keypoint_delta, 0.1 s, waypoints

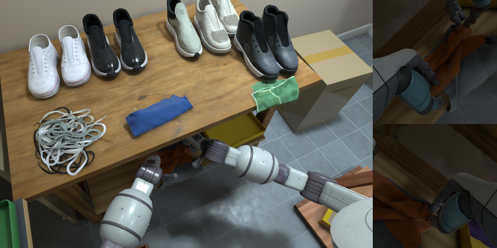R 22 1084 608, -15 96 23, -53 -27 80, 6, tips 22 47 151, 30 73 153, 6 74 154. L -122 1111 456, 2 99 -10, 16 -11 -98, 28, tips 21 -33 153, 30 -82 155, 6 -82 154. Base. Camera 1495, 1 83 56, 100 -1 0

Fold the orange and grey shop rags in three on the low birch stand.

R500477501502502494492496509t500492502i500503502m500502501 L500501501501500494500501503t499500500i500499500m500500500 B501501500
